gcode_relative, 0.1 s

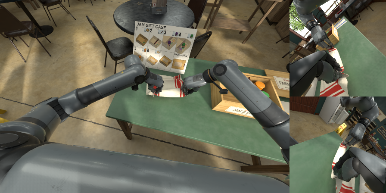R 509 -175 127, 8 0 -100, -3 100 0, 0, tips 16 40 123, 24 48 124, 6 49 125, -13 42 57. L 495 5 127, 8 1 -100, -17 99 0, 0, tips 16 -42 123, 24 -55 124, 6 -52 125, -14 -42 56. Base. Head 8 58. Camera 118 10 666, 52 7 -85, 14 -99 0

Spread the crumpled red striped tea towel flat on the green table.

T1 G91 G1 X13.5 Y0.3 Z17.5 A0.4 B-0.8 C-0.8 S0.0
T2 G91 G1 X14.4 Y0.3 Z18.1 A-0.1 B-1.1 C0.3 S0.1
